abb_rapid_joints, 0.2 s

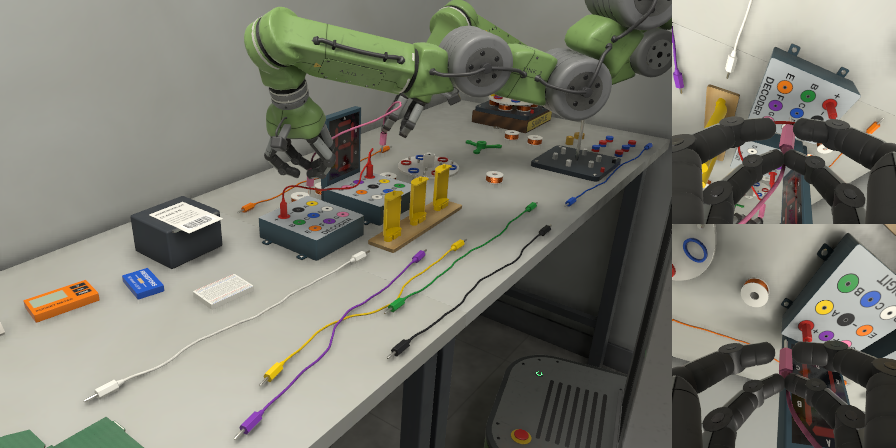R joints -39 -14 76 57 130 117 68, 511 85 142, 43 10 -90, -30 95 -4, 12, tips 18 -14 131, 18 14 130, -18 7 144, -18 -7 144. L joints 35 31 62 12 134 154 -87, 539 431 163, 1 -36 -93, 99 12 -4, 12, tips 18 14 131, 18 -14 130, -18 -7 144, -18 7 144. Torso joints 675. Base. Camera 52 1346 560, 39 -81 -43, -90 -43 0
T_ROB_R: MoveAbsJ [-38.6,-14.1,75.9,57.5,129.9,116.6,68.2], vmax, fine, tool0;
T_ROB_R: g_MoveTo 11.6;
T_ROB_R: Set_thumb [18.4,-13.7,130.9];
T_ROB_R: Set_index [18.4,13.9,130.3];
T_ROB_R: Set_middle [-18.4,7.0,144.0];
T_ROB_R: Set_ring [-18.4,-7.1,144.1];
T_ROB_L: MoveAbsJ [35.4,30.5,61.9,12.0,134.0,154.2,-86.8], vmax, fine, tool0;
T_ROB_L: g_MoveTo 11.8;
T_ROB_L: Set_thumb [18.4,13.9,130.7];
T_ROB_L: Set_index [18.4,-13.9,130.3];
T_ROB_L: Set_middle [-18.4,-6.6,144.0];
T_ROB_L: Set_ring [-18.4,7.3,144.3];
Set_torso [674.8];
Set_base [0.0,0.0,0.0];

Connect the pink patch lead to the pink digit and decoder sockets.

T_ROB_R: MoveAbsJ [-43.3,-2.1,70.9,49.4,126.8,117.2,73.7], vmax, fine, tool0;
T_ROB_R: Set_thumb [18.4,-13.7,130.1];
T_ROB_R: Set_index [18.4,14.1,130.4];
T_ROB_R: Set_middle [-18.4,-0.8,140.4];
T_ROB_R: Set_ring [-18.4,1.2,140.4];
T_ROB_L: MoveAbsJ [36.0,23.2,67.3,14.2,134.2,156.9,-83.8], vmax, fine, tool0;
T_ROB_L: g_MoveTo 12.0;
T_ROB_L: Set_thumb [18.4,14.4,130.1];
T_ROB_L: Set_index [18.4,-14.1,130.3];
T_ROB_L: Set_middle [-18.4,0.9,140.8];
T_ROB_L: Set_ring [-18.4,-0.6,140.7];
Set_base [-0.1,0.2,0.0];
